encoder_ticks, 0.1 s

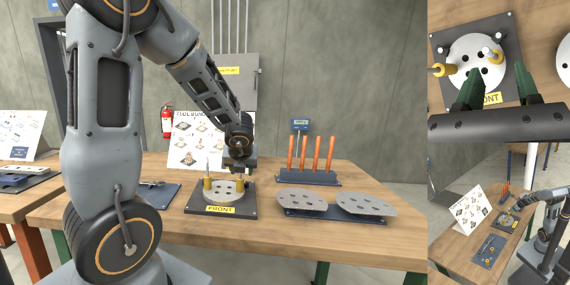R joints 15 1 134 59 22 96, 462 -46 137, 58 18 -79, 30 -95 0, 44. Torso joints 484. Base. Camera -77 -261 392, 83 49 -28, 50 -86 -1
2221,2059,3578,2722,2300,3138,44,484,0,0,2048

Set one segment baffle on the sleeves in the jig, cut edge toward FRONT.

2304,2061,3526,2670,2386,3129,29,484,0,0,2048
